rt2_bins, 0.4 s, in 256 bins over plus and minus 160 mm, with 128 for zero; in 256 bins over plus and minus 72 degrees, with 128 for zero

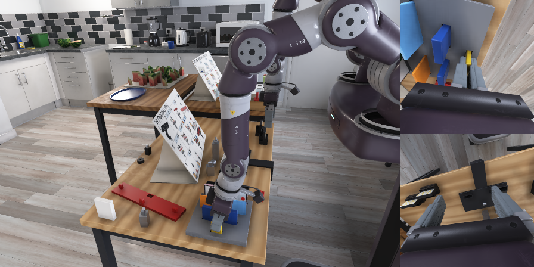R 336 -241 193, 0 0 -100, 0 100 0, 94. L 421 239 45, 22 2 -98, -8 100 0, 9. Base. Camera 255 771 607, 33 -84 -43, -94 -34 -3

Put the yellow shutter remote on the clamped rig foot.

0 128 128 128 128 128 128 0 127 126 169 128 129 128 254 128 128 128
